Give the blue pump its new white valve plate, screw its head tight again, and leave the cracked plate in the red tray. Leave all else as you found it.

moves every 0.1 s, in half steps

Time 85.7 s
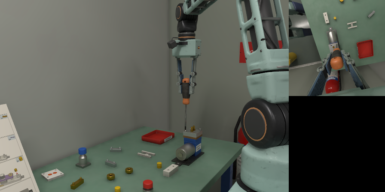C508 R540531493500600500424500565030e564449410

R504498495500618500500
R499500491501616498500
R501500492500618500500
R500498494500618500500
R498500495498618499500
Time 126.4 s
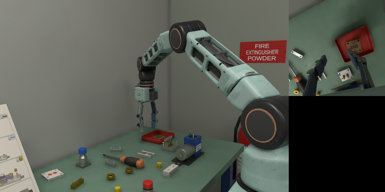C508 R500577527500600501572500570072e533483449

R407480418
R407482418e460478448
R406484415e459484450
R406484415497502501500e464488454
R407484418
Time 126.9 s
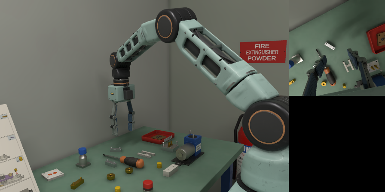C508 R474572503500600500573500569072e522477435

R407486418
R404488414500500500500
R406488415
R406490415
R406492415499502502500
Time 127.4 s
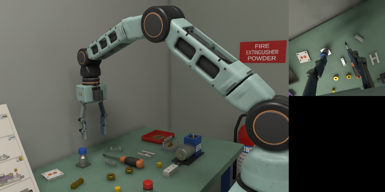C508 R449569481500600500573500569072e512478424

R405494412
R408496416
R412502422
R419508426
R440512443
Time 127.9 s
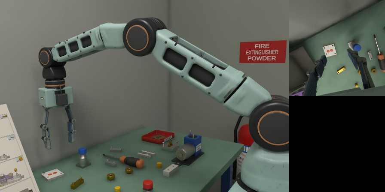C508 R424569458500600500574500568072e500487416

R462512466
R482506485
R495502496
hold
hold
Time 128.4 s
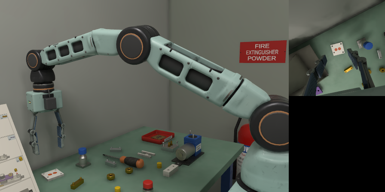C508 R419570454500600500574500568072e497491414

hold
hold
R502510501
R503522499
R503538497
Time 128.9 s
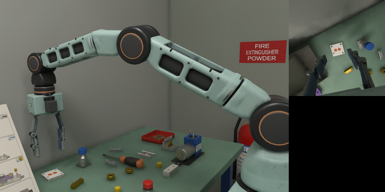C508 R420573454499600500574500568072e497491414

R503550497
R504558500
R503558499
R502552501
R500544500
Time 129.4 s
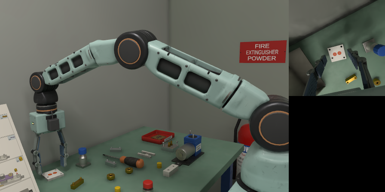C508 R420587453500600500573500568072e496494415

R500528500500500500500
R500514500
R500506500
hold
hold
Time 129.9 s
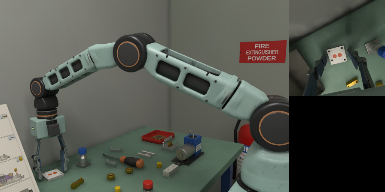C508 R420591453500600500573500568072e495496415

R500500500500500500479
hold
hold
hold
hold
hold
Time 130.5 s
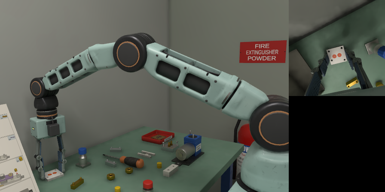C508 R420591453500600500573500568055e495496415

R500500500500500500494
hold
hold
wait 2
R500490500
R502478501
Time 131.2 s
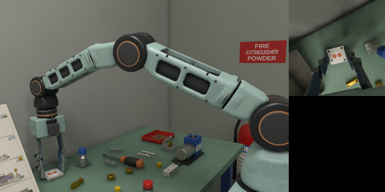C508 R420590453500600500573500568055e495495415

R506466502
R513458505
R532440510500498500500
R553424518
R576424525498496499500
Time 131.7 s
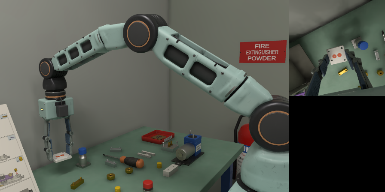C508 R427577455499600500573500569055e502484414

R592436529499494497500
R603450533
R607460534499496497500
R612468536499494497500
R614476537501494498500
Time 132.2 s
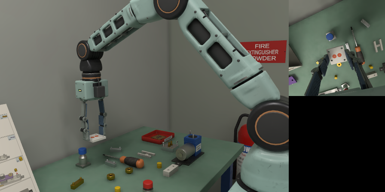C508 R459563465499600500569500573055e521465414

R614482537501496498500
R614486537499496497500
R614490537499496497500
R619492537501494498500
R619494537500494500500
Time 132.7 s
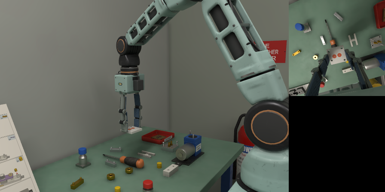C508 R487560474500600500566500575055e538455412

R618496539498496499500
R616500538499496497500
R616504538501494498500
R617506536501494498500
R616506538501496498500
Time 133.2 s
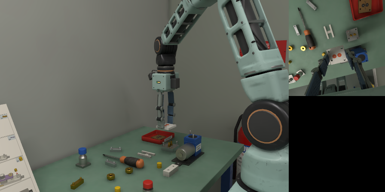C508 R523561485500600500561500579055e550451413

R612512536501496498500
R609518535e515502516
R588522527501498498500e508506518
R561524519e504506519
R534520511
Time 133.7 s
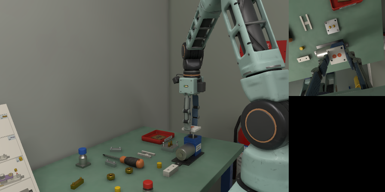C508 R545565492500600500560500580055e555452417

R511514504
hold
hold
hold
R500500500
R499504502
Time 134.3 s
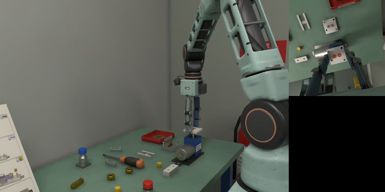C508 R546567493500600500560500580055e554452418

R499506502
R499508502
R500510500
R500512500
R500510500
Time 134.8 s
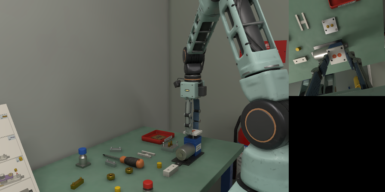C508 R546570493500600500560500580055e554453420

R500510500
R500512500
R500512500
R500510500
R500510500
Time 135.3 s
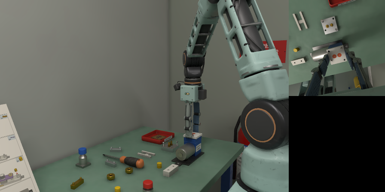C508 R546573493500600500560500580055e553454421

R499510502
hold
R499500502500500500500
hold
hold
